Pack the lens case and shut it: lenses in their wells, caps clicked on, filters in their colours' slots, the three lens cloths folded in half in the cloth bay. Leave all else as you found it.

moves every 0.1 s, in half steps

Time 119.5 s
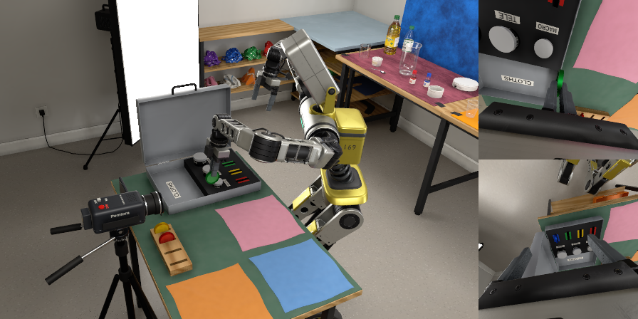C533 R529714693477597488547500412110e565676767 L481749615485598492544499410007e523683554

L526498595e468482569
L526500595e472482574
L526500595e475486576
L526500595
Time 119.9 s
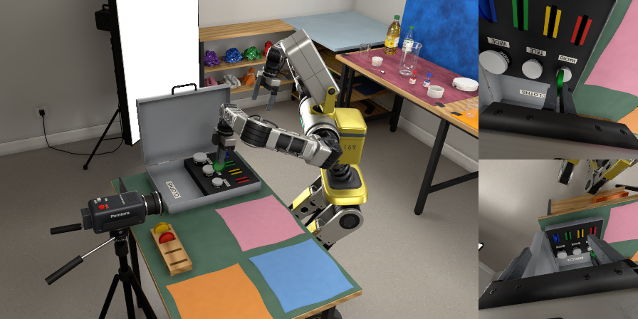C533 R529714693477597488547500412110e565676767 L487749636485598492544499410007e517679570

L527498598
L526500595
L526500592
L525508586
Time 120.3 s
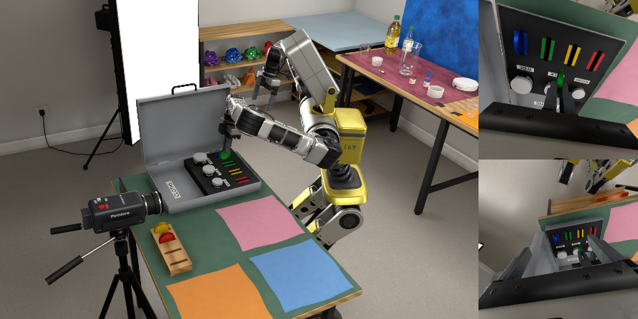C533 R529714693477597488547500412110e565675767 L493749656485598492544499410007e513679589

L521518576
L513528550e498510549
L508530526502502501500
L504528511
